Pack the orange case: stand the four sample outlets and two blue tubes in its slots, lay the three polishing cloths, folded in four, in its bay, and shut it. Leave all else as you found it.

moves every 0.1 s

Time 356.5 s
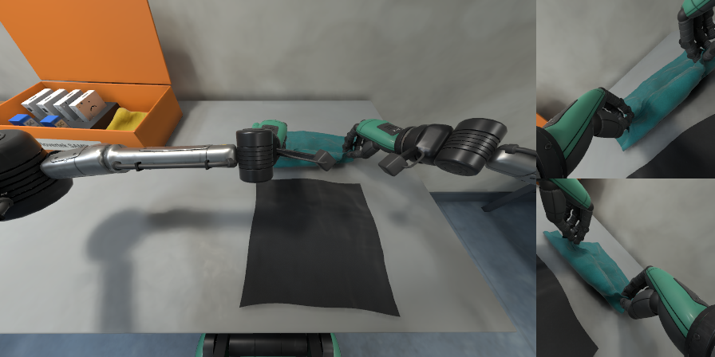C554 R551582330488595530464467587000t513544622i517556625m504552625r487549622l473550609e625536234 L505582330506595532483533407000t518451621i526443626m504448624r487451622l472450609e413546285 E500538

R500506493 L500505493
R500504495501501501500 L500504495501500500500
hold
R500500499 L500501499
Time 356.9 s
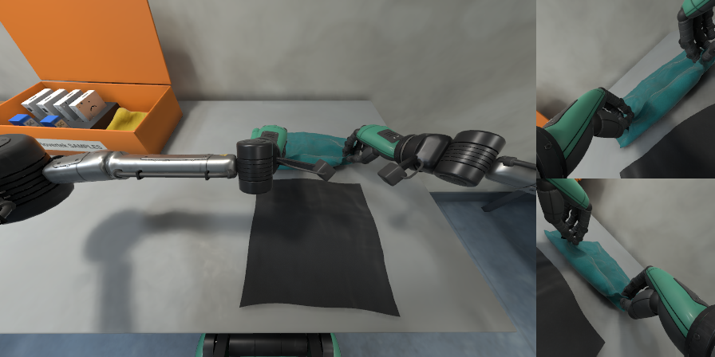C554 R551583328487594532465466587000t513544622i517556625m504552625r487549622l473550609e626535232 L505584329506594534483534407000t518451621i526443626m504448624r487451622l472450609e412547285 E500538

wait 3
Rt506525487i502482492m500492496r500501500l499501500 Lt501480489i494519492m500506497r500499500l500499500
Rt504511495i502490496m500499498r500506500l499506501 Lt499494496i495510495m500500499r500494500l500494501
Rt503495501i503500499m500506500r501507499l499511501 Lt498511502i497500498m500492501r500492500l500491500
Rt502489502i503505500m500509501r500511500l500509500 Lt499517504i499497499m501490502r500489500l500491500
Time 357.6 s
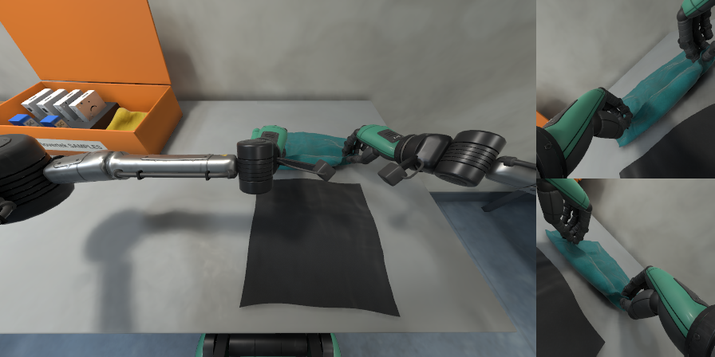C554 R551583328487594531465466587000t514543622i519556625m504555625r487553622l472556610e626535232 L506584329506594533483534407000t516451620i522441626m504447624r487447622l472444610e412547285 E500538

Rt501487502i503506500m500508501r500509500 Lt499520504i498497499m501490501r500492500
Rt500491502i502505501m500504501l501504500 Lt499511502m500496500r500495500l500495500
Rt500497501m500501500 Lt500503500i500499500m500499500
Rl500502500 Lt500499500
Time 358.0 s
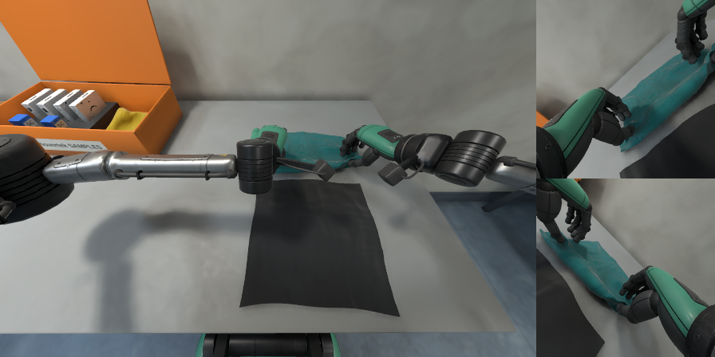C554 R551583328487594532465466587016t515531625i522562626m504562626r487562622l473563610e626535232 L505584329506594534483534407016t515469624i521439625m504438625r487439622l472437609e412547285 E500538

Rt500496500i499504500m500505500r500505500l500506500 Lt500505500i500494500m500495500r500494500l500493500
Rt500495500i499505500r500506500l500506500 Li500494500
Lr500495500
hold
hold
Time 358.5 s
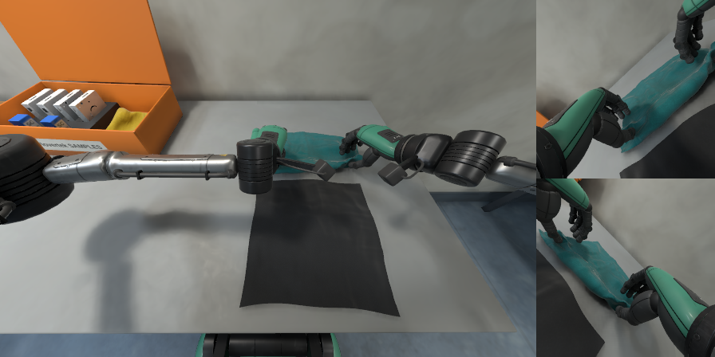C554 R551583328487594531465466587025t515527625i521567626m504567626r487568622l473569610e626535232 L505583329506594534483534407026t515474624i521433625m504433625r487433622l472431609e412547285 E500538

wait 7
R500498500t500502500i500498500m500499500r500498500l500499500 L500495499
R500496499t500501500i500499500 L500489498i500499500m500499500r500499500l500499500
R500492499 L500480497
R500489498t500499500i500501500m500501500r500501500l500501500 L500475497t500501500m500499500r500499500l500499500e499487502
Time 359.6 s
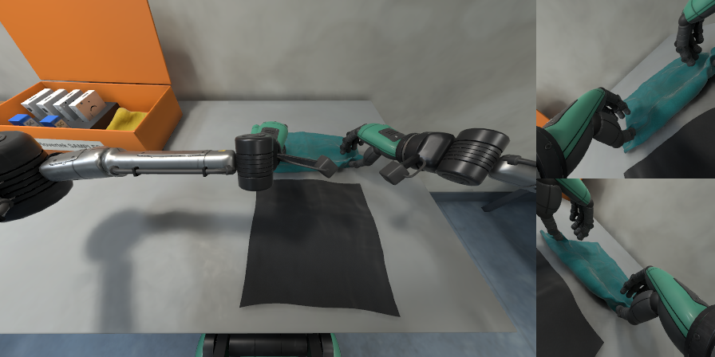C554 R551582328487594532465466587023t515528625i521566626m504566626r487566622l472568610e626535232 L505580328506594534483534408027t515474624i521432625m504432625r487432622l472430609e412546285 E500538

R500486498 L499473498500502500500m500499500e497484502
R500485498i500501500 L499475499499506501500t500502500i500499500m500499500r500499500l500499500
R501485498 L498484502497510502500m500499500
R501484498t500499500i500501500m500501500r500501500l500501500 L498490506497514503500t500502500i500498500m500498500r500498500l500498500
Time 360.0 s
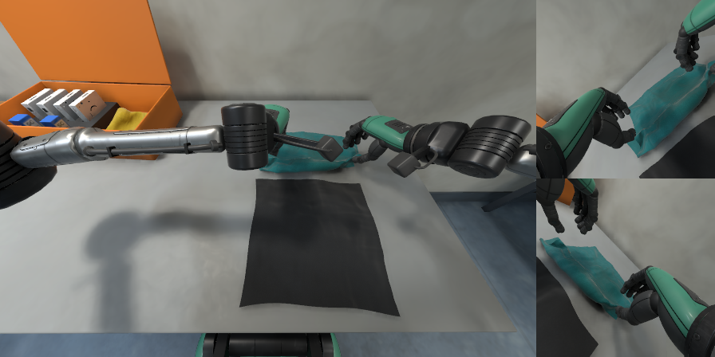C554 R551576328487594532465466587025t515527625i521567626m504567626r487568622l472569610e626533230 L505570328507595532475532409029t515475624i521431625m504431625r487431622l472429609e410541285 E500538

R502486499 L497495508496516503500
R503487500t500499500i500501500r500501500l500501500 L497497507496517503500t500502500i500498500r500498500l500498500
R506489502498500499500t500498500i500501500m500501500r500501500l500501500 L497497508496516503500m500499500
R507490503496499498500i500501500l500501500 L498497508496516503500i500499500m500499500l500498500
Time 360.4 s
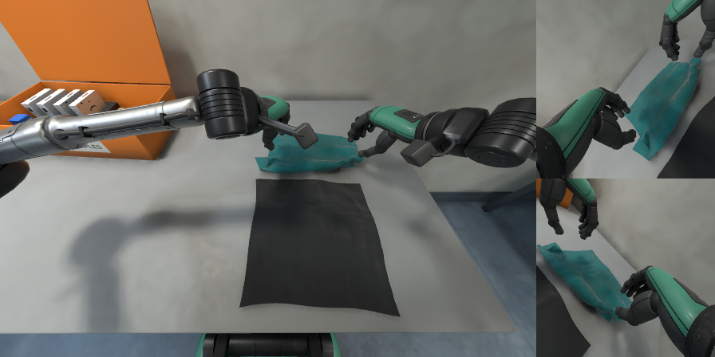C554 R553571327487594531465467588028t515526625i521568626m504568626r487569622l472571610e626532229 L504569330509596525454526415033t514477624i521429625m504429625r487428622l472427609e405538282 E500538

R509492505495499498500i500502500m500502500r500502500l500502500 L498497508496516503500m500499500l500499500
R511494506495499498500 L497498508496517503500t501501500i500499500m500498500r500499500l500499500
R512495506494499497500t500499500 L497498508497516503500m500499500e495491497
R512495507494499497500l500501500 L497497508497516503500t500502500i500498500m500498500r500498500l500498500
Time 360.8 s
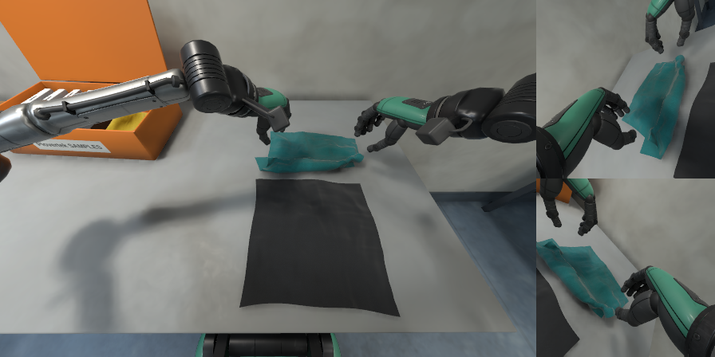C554 R556568329490596525463473589030t515524625i521570626m504570626r487570622l472572610e626532231 L503568333509598519436520425035t515478624i521428625m504428625r487428622l472426609e402536281 E500538

R513496508494499497500t500498500i500501500m500501500r500501500l500502500 L498497507496516504500m500499500
R514497508495499497500l500501500 L498498507496517504500t500502500m500499500r500498500
R514497508495499498500t501498500i500502500m500502500r500502500l500502500 L498498508496517503500i500499500m500499500
R514497507494499498500l500501500 L498497508496516503500t500502500i500499500l500499500
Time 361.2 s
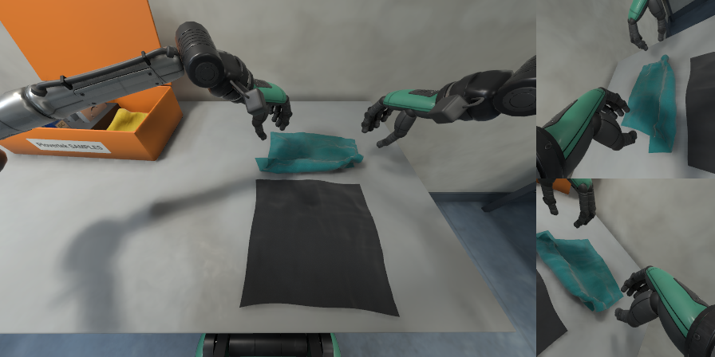C554 R563567332493599516461483590034t515522625i521571626m504571626r487572622l472574610e625533235 L503568336507599511418512444039t515480624i521426625m504426625r487425622l472424609e403534282 E500538

R514496507494499497500t500498500i500502500r500502500l500502500 L498497508496516503500i500499500m500499500
R514496508494499497500 L498498507497516504500i500498500m500498500r500499500l500498500
R514496508494499497500m500502500 L498498507497517504500t500501500
R513497507495499497500t500499500i500501500r500501500 L498498507497516504500t500501500r500498500
